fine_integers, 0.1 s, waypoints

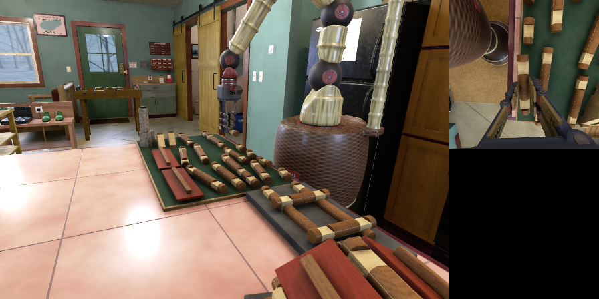R 290 -285 77, 0 0 -100, 97 -23 0, 24. Camera 1075 524 331, -66 -69 -30, -73 68 1
28956,-28483,7741,24590,19478,-18,2398

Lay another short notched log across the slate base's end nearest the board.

32480,-21907,9669,22551,21870,30,12
